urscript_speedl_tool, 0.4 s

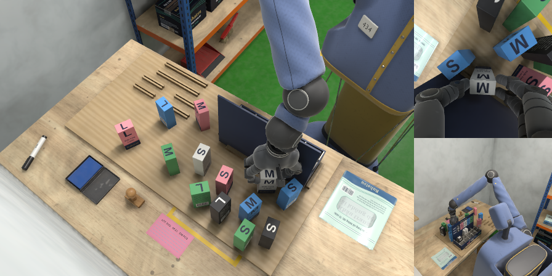R 136 890 403, 0 100 7, -100 0 2, 51, tips 0 -38 177, 15 36 178, -15 36 178. Base. Camera 1916, -4 86 51, 100 5 0

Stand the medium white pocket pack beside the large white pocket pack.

speedl(in_tool([-0.009, 0.000, -0.122, 0.03, -0.01, 0.50]), a=5)
rq_move(197)
set_thumb([0.000, 0.012, -0.003])
set_index([0.000, -0.008, 0.000])
set_middle([0.000, -0.009, 0.000])
set_base([0.000, 0.000, 0.000])
